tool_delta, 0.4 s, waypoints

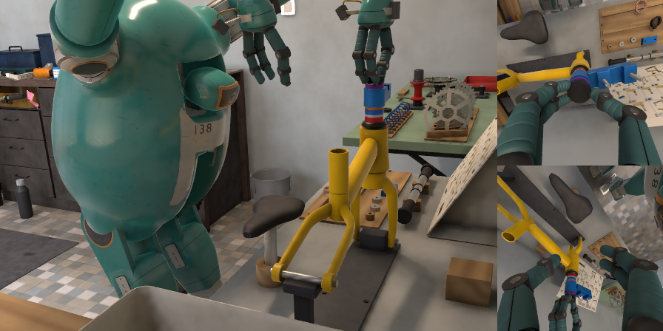R 40 130 964, 24 96 12, -44 0 90, 58, tips 0 -38 145, 12 37 147, -12 37 147. L 237 145 1013, -1 100 -1, 64 1 77, 26, tips 0 22 145, 12 -21 147, -12 -20 146. Base. Camera 522, -2 30 95, 100 6 0

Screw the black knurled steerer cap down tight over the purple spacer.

R500500500500500500499t500501500i500500500m500500500 L500498500500500606485t500486495i500512496m500510496 B500500500
